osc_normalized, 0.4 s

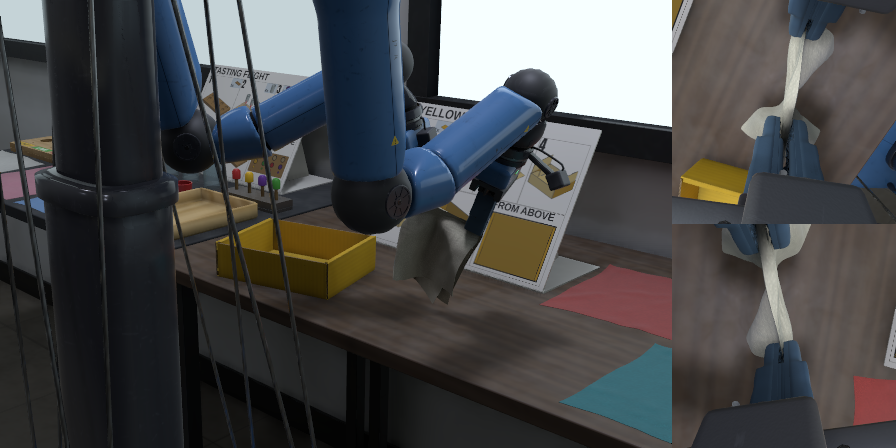R 423 -164 160, 4 37 -93, 95 28 16, 2. L 396 -76 184, 20 -16 -97, -95 -28 -15, 8. Base. Camera -687 -894 553, 70 65 -29, 68 -73 1

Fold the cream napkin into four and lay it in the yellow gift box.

[0.000, 0.006, -0.006, 0.041, 0.008, 0.014, 0.79, 0.004, 0.001, 0.027, 0.000, 0.000, 0.000, 0.90, 0.000, 0.000, 0.000]
